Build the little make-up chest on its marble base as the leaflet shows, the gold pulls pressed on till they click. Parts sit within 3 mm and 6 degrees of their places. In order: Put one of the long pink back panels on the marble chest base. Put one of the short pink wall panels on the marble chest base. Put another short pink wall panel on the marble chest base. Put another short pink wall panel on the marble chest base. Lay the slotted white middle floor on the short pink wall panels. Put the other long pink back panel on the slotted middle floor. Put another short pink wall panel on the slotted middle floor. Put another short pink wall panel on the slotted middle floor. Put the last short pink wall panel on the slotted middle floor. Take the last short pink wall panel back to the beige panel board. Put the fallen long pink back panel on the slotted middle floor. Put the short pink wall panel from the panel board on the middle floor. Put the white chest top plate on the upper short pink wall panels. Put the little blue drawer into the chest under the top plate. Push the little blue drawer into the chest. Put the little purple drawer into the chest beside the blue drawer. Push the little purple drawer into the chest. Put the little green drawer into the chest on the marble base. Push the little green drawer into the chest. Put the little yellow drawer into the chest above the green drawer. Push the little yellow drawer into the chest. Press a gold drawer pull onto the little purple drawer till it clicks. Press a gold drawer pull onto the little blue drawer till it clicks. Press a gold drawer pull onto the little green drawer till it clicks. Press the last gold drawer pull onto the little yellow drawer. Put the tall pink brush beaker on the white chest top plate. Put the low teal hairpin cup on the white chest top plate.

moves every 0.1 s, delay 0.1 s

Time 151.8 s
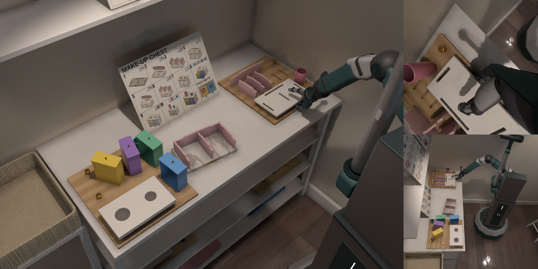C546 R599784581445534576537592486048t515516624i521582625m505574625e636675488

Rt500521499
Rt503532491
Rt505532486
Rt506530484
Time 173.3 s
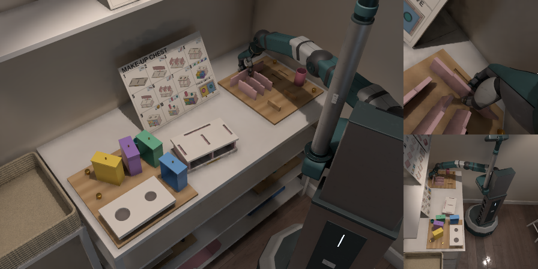C546 R552786628519598493438517576015t515532624i521562625m504562625e603707536

Rt500504500i500495500m500496500
Rt500504500i500495500m500496500
Rt500504500i500495500m500495500
Rt500499500i500500499m500495500
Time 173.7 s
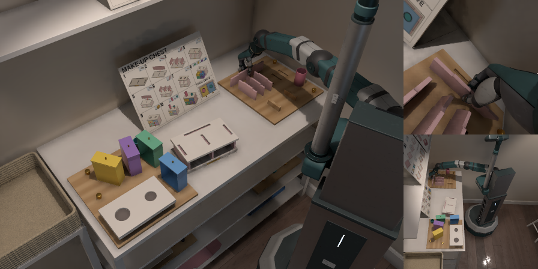C546 R552786628519598494438517576006t515536625i521557626m504558625e603707536

Rt500503499i500497499m500500499
Rt501510497i500494498m500499499
Rt501517494i499491497m500498498
Rt501516494i499490496m500496498
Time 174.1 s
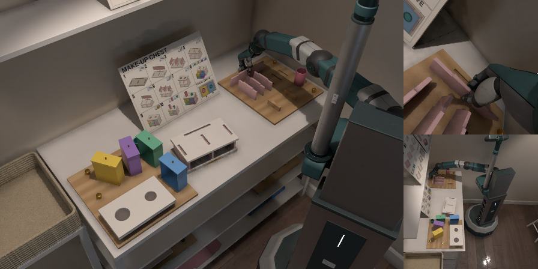C546 R552786628519598494438517576005t515537624i521556625m504557625e603707536

Ri499489496m500495498
hold
hold
R500494500
R500486500
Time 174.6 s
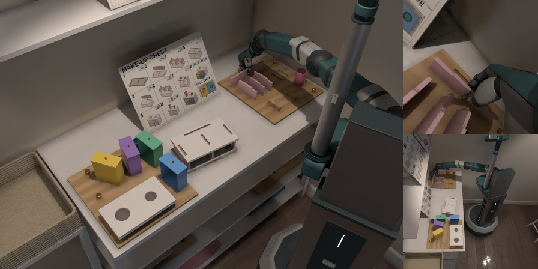C546 R552786628519598494438517576003t515538624i521556625m504557625e603707536

R500476499
R500468499
R499465498
R496467496501500501500
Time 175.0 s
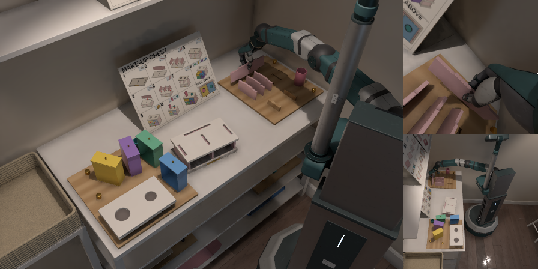C546 R552777628519598494438517576003t515538624i521556626m504557625e604700535

R486470488502499502500
R478473480503498503500
R476475477503497503500
R478478478503497503500
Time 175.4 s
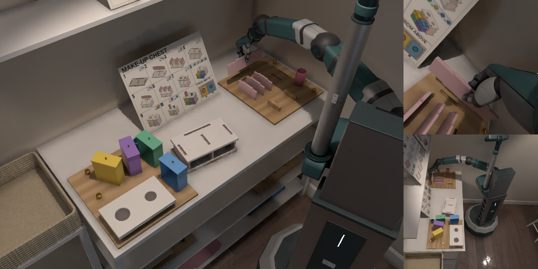C546 R546764623516599497436513576003t515538624i521556626m504557625e602685531

R484485484
R490491490501499502500
R495496495
hold
